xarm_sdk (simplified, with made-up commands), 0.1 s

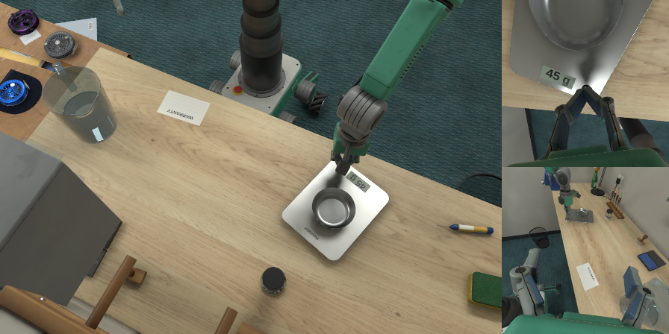R 435 -26 310, 26 81 -52, 93 -35 -7, 116. L 464 487 51, 6 2 -100, 38 -92 0, 0. Camera 940 540 991, -35 -23 -91, -50 87 -3
right.set_servo_cartesian([435.2, -26.1, 309.9, -171.9, -58.0, 62.7])
right.set_gripper_position(850)
left.set_servo_cartesian([464.0, 486.7, 51.0, 179.7, -3.5, 22.4])
left.set_gripper_position(0)

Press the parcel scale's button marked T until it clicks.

right.set_servo_cartesian([435.0, -26.0, 310.1, -172.0, -58.1, 62.7])
left.set_servo_cartesian([461.4, 486.5, 40.2, 179.9, -0.4, 22.3])
